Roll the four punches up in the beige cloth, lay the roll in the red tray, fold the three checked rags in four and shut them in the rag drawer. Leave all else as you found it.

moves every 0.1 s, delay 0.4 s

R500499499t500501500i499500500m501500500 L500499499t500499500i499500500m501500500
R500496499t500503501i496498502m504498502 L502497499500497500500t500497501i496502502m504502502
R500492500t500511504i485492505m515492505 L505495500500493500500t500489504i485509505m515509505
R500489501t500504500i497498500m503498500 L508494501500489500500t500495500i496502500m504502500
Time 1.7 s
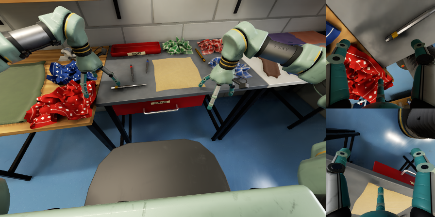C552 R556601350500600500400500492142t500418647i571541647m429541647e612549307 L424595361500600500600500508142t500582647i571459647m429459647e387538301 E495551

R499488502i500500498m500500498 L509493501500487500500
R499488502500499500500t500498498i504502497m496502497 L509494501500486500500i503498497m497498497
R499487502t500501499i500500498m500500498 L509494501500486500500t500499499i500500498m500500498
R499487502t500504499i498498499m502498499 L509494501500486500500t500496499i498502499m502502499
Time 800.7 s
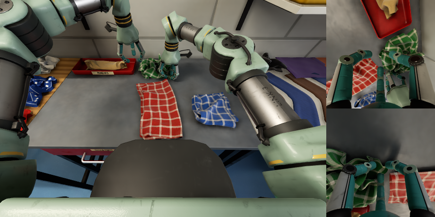C552 R509599388500600502462501407027t500478645i518511645m481511645e545539325 L465572387501598518489483598046t500531647i527485646m474484646e425520319 E500552

Rt500517492i480489486m520488486
R501501496t500512495i485491491m516491490
R501502497t500509496i489493493m513493493
R501503497t500507497i491494495m511494495
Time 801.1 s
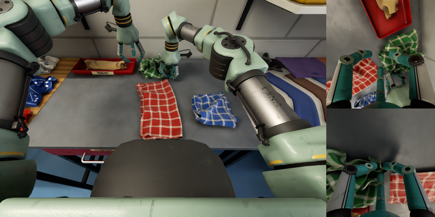C552 R510600388500600501462501407005t500488642i508505640m491505641e545539325 L465573387501598517489483598046t500531647i527485646m474484646e425520318 E500552

R501504497t500504499i495497498m507497497
Rt500501501i499499500m503499500
Rt500504499i495496498m507497497
hold
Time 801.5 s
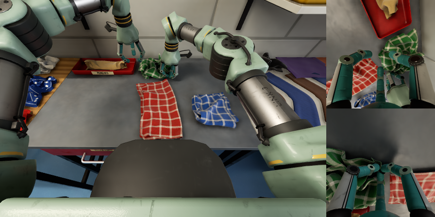C552 R510599387500600502462501407004t500488642i507505641m491505642e545539325 L465572387501598518489483598046t500531647i527485646m474484646e425520318 E500552

Rt500510496i487492492m514492492
Rt500513494i484491489m517490489
R501504497t500519489i478487482m523487482
Rt500520488i476486480m525486480
Ri476485480
Rt500520488m525485480
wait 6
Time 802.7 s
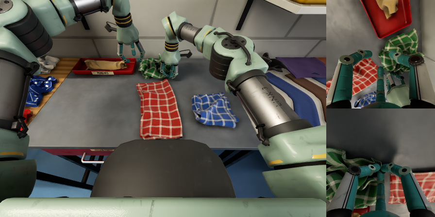C552 R510599388500600502462501407003t500490643i507505642m492505642e545539325 L465572387501598518489483598046t500531647i527485646m474484646e425520318 E500552

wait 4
R505493497499499500500
R510483497499498500500
R515476497500497500500i476485480
R517473497500497500500t500520487m526486479
R518476496
R518478496500498500500
R520481496500498500500
R521482496500497500500
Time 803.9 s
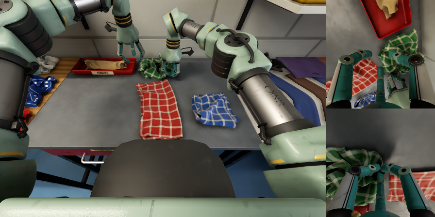C552 R512595387500600501465501406002t500490643i506504642m491504642e549535325 L465573387501598517489483598046t500531647i527485646m474484646e425520318 E500552

R523484496
R523484496500498500500
R525484496501498500500
R525485496
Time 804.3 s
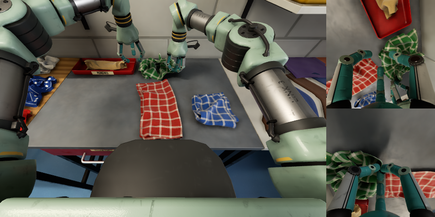C552 R518588387500600501467501406002t500490643i506504642m491504642e554531324 L465572387501598518489483598046t500531647i527485646m474484646e425520318 E500552

R526487496501498500500
R527487496500498500500
R528489496500498500500
R529490496500498500500
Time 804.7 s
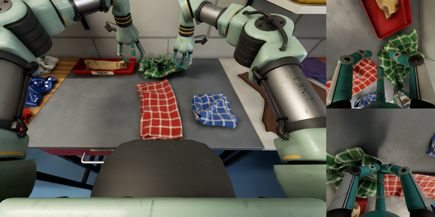C552 R526583386500600501469501405002t500490643i506504642m491504642e562527323 L465572387501598518489483598046t500531647i527485646m474484646e425520318 E500552

R530491496
R529492496501499500500
R521495496501499500500
R512497497
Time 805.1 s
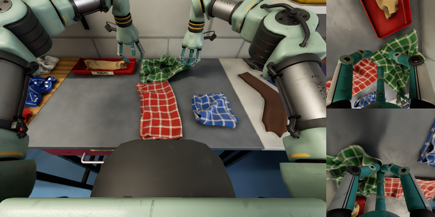C552 R534579386500600502471502404002t500490643i506504642m491504642e569524322 L465572387501598518489483598046t500531647i527485646m474484646e425520318 E500552

hold
hold
hold
hold
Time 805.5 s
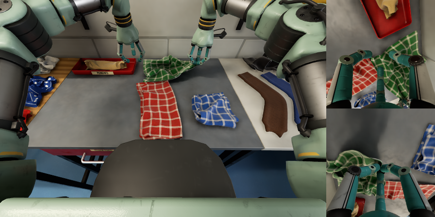C552 R543577385500600503473502404002t500490643i506504642m491504642e576523320 L465572387501598518489483598046t500531647i527485646m474484646e425520318 E500552

hold
hold
R499499499
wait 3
L508501490496499500500
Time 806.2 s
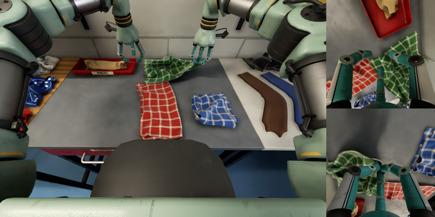C552 R543577385500600503473502404002t500490643i506504642m491504642e576523320 L465572387501598518489483598046t500531647i527485646m474484646e425520318 E500552

L516504481491497500500t500499500
L523507475488496500500i499500500
L524509475487496500500
L522511477487496499500
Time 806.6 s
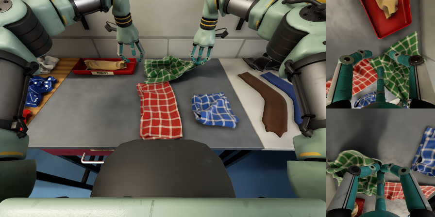C552 R543577385500600503473502404002t500490643i506504642m491504642e575523321 L466573386501599517489483598046t500531647i527485646m474484646e425520318 E500552

L520513479487497499500i501500500
L517516482487497499500i500501500m501501500
L515517485488498499500
L513518489489498499500
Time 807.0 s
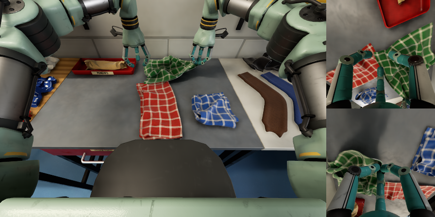C552 R543577385500600503473502404002t500490643i506504642m491504642e575523321 L473576379501600503484497599045t500530647i526485646m474484646e431520320 E500552

L512520491489499498500
L510524494489499498500
L508527496489500498500
L506528498491500498500
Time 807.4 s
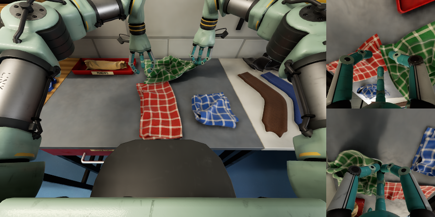C552 R543577385500600503473502404002t500490643i506504642m491504642e575523321 L478581374502599489482511598044t500530647i526485646m474485646e437524322 E500552

L504525498493500499500
L502518499
L501512499
L500507500501500500500
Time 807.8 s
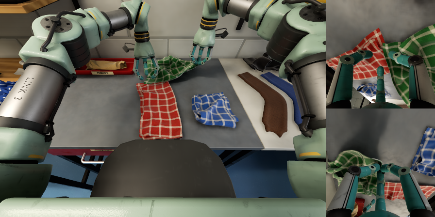C552 R543577385500600503473502404002t500490643i506504642m491504642e575523321 L482590372504597477481524595043t500530647i526485646m474485646e445531324 E500552

L500504501502500500500
L500502502503500500500
L500501504503500500500
L500500504504500501500
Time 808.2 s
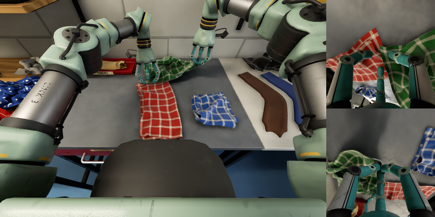C552 R543577385500600503473502404002t500490643i506504642m491504642e575523320 L482595373505596473481527594043t500530647i526485646m474485646e448535324 E500552

L500500505505500501500
L500500505506500501500
L500500504506500501500
L500500504507500501500
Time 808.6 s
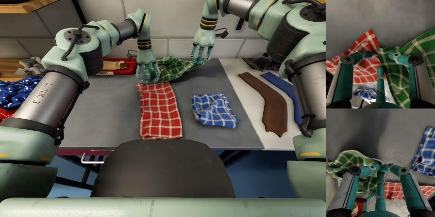C552 R543577385500600503473502404002t500490643i506504642m491504642e575523320 L483596375505597476481524595043t500530647i526485646m474485646e449536324 E500552

L500500503508500502500
L499501503509500502500
L499501502509500502500
L499502501510500502500
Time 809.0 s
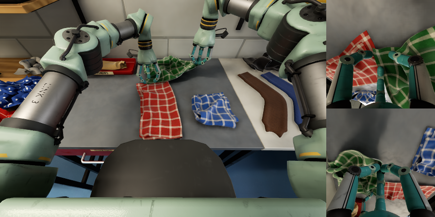C552 R543577385500600503473502404002t500490643i506504642m491504642e575523320 L483597377503598483481517597043t500530647i526485646m474485646e447535324 E500552

L500501501511500501500
hold
L500499499505500500500
L500499499
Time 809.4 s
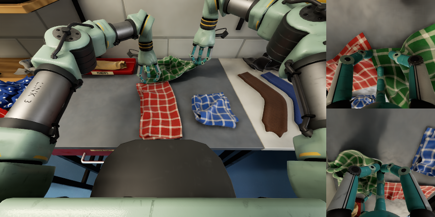C552 R543577385500600503473502404002t500490643i506504642m491504642e575523320 L482597379501600493481507598043t500530647i526485646m474485646e442534324 E500552

hold
hold
hold
hold
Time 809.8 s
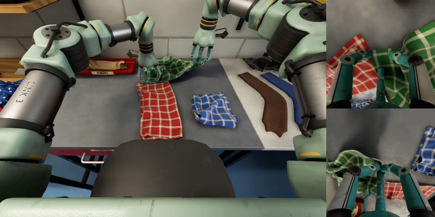C552 R543577385500600503473502404002t500490643i506504642m491504642e575523321 L483598379500600500481500598043t500530647i526485646m475485646e439533324 E500552

L499499498
hold
L498499498
hold
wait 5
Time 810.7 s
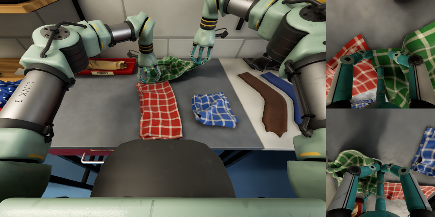C552 R543577385500600503473502404002t500490643i506504642m491504642e575523321 L482598379500600500481500598043t500530647i526485646m474485646e438533324 E500552

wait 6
L501499500
L501499501
L501499501
hold
hold
hold
hold
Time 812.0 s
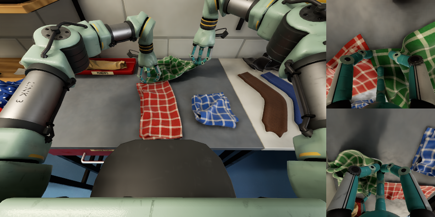C552 R543577385500600503473502404002t500490643i506504642m491504642e575523321 L483598380500600500481500598043t500530647i526485646m474485646e439534324 E500552

L500501498
L500503498
L500504498
L500506499m499500501
Li499499501
L499505499
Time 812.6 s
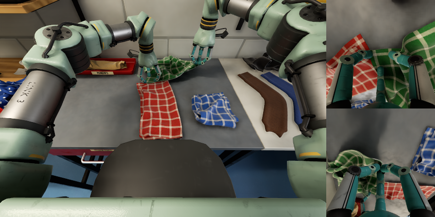C552 R543577385500600503473502404002t500490643i506504642m491504642e575523321 L483598380500600500481500598043t500530647i526486646m475485646e439534324 E500552

Lm498499501
Lt500498500i497500501m500500501
Lt500493498i492504498m507504498
L500504499t500486495i483509493m517510493
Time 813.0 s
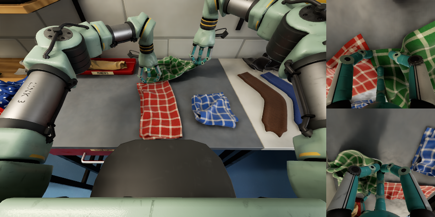C552 R543577386500600503473502404002t500490643i506504642m492504642e575523321 L483598380500600500481500598043t500530647i526486646m475486646e440534324 E500552

Lt500482493i478512489m523513489
L499503499i483509492m517510492
L499501499t500494499i494504498m507504498
L499501498t500501502i501499503m501499502
Lt500503503i503497504m499498503
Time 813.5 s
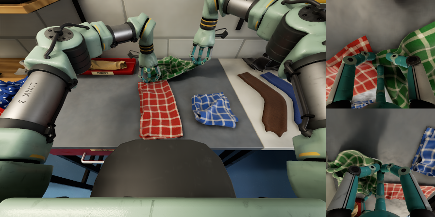C552 R543578386500600502473502404002t500490643i506504642m492504642e575523321 L483599381500600500481500598013t500517642i512493641m488493641e440535324 E500552

L499503498t500504503i504497503m498498503
Lt500504503i504496503m498498503
L499504499i504496503m497497503
Lt500505503i505496503
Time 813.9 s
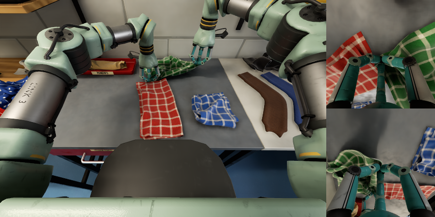C552 R543577385500600503473502404002t500490643i506504642m491504642e575523321 L483599380500600501481499598007t500513642i510496641m489495642e440535324 E500552

Li505497503m496497503
Lt500506503i506496503m495497503
Lt500508503i507495503m493495503
Lt500510504i509494504m491494504
Lt500510503m491494503
L499505498t500510504i509495504m491494504
L499505498i507496504
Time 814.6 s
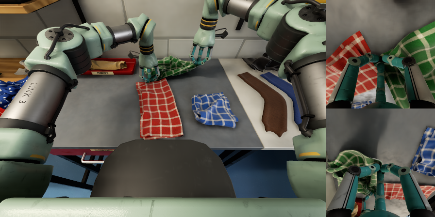C552 R543577386500600503473502404002t500490643i506504642m491504642e575523321 L483599381500600501481499598011t500514643i512494643m488494643e440535324 E500552

L499504499i507495504
Lt500502501i501498501m499499501
Lt500497499i495502499m505502499
Lt500493498i492504497m508505497
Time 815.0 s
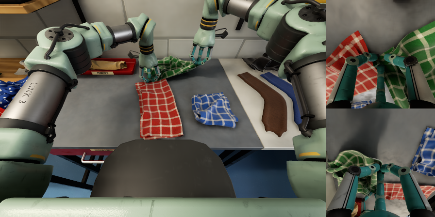C552 R543577386500600503473502404002t500490643i506504642m492504642e575523321 L483599381500600501481499598021t500519645i516491645m483491645e440535324 E500552

Lt500488495i485508492m515509492
L500503498t500483492i479512487m520512487
L500502498t500484492i480511487m520511487
L500502498t500489495i485508491m517508490
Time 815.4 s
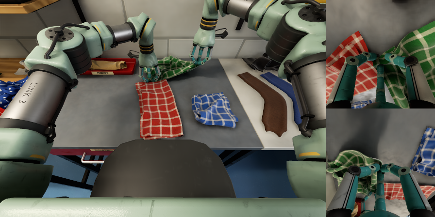C552 R543577386500600503473502404002t500490643i506504642m492504642e575523321 L483599381500600501481499598020t500518645i516491645m484491645e440535324 E500552

L499503498t500492497i489505494m515506493
Lt500495498i492503496m512504495
Lt500497499i496501498m509502497
Lt500497499m509502497
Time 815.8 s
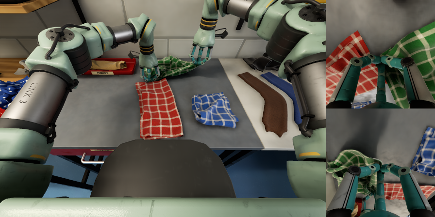C552 R543578385500600502473502404002t500490643i506504642m492504642e575523321 L483599381500600501481500598001t500509642i506498640m490497641e440535324 E500552

L499505498t500496498i494503497m511503496
R500499499 Lt500494497i491504495m513505494
L499504499t500486492i482509487m522510486
Lt500483489i479511483m525512482
Lt500482489i478512482m527513481
Lt500482488i477512481m527513480
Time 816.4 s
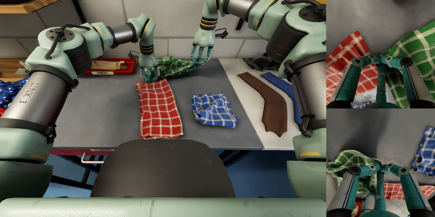C552 R543577386500600503473502404002t500490643i506504642m492504642e575523321 L483599381500600501481499598001t500509642i506498641m490497642e440535324 E500552

L499504499
hold
hold
hold
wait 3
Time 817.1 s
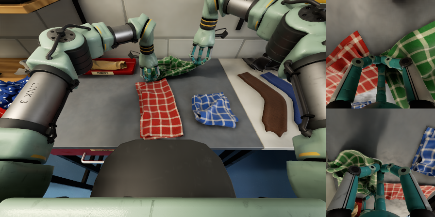C552 R543577386500600503473502404002t500490643i506504642m492504642e575523321 L483599381500600501481499598000t500508642i505498641m490497642e441535324 E500552

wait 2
R499495498 L498491499
R499491496501500500500 L497478500501500501500
R499486495502500500500 L496467501
R499483494503500500500 L495462499503500500500
R498482494503500500500 L495462498503500500500
R497483494503500500500 L495464499503500500500
R496482495503500500500 L495465499503500500500
R497481495503501500500 L495465499503500500500
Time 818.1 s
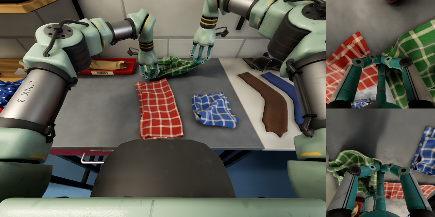C552 R543575385500600504473503404002t500490643i506504642m492504642e577521319 L482593381500600501481499598000t500508642i505498641m490497642e440530323 E500552

R497480495504501500500 L494465498504500500500
R497480495504500500500 L494465498504500500500
R497478495504500500500 L493464498505500499500
R496478496504500500500 L493465498505500499500
